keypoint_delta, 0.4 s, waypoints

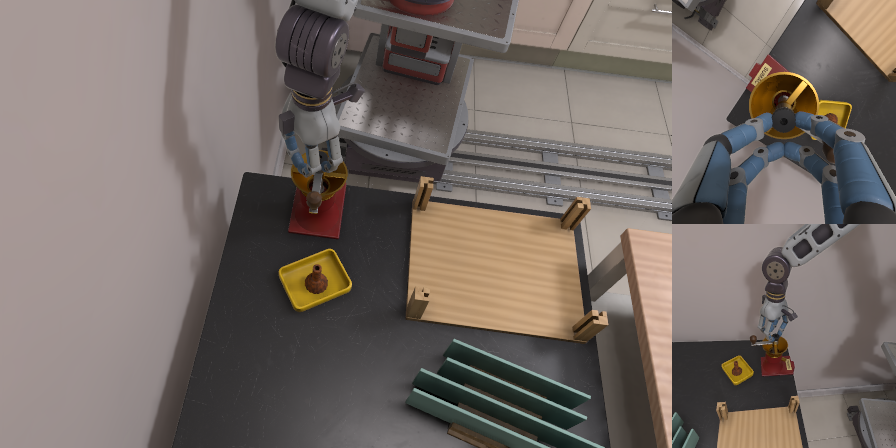R -1 743 581, 0 100 0, 54 0 -84, 20, tips 18 -18 147, 18 18 146, -18 5 142, -18 -6 142. Base. Camera 929, 5 85 52, 100 -6 0

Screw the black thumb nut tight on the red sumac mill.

R499499516531501489468501510t501515494i500481493m500494498r500506498 B500500500
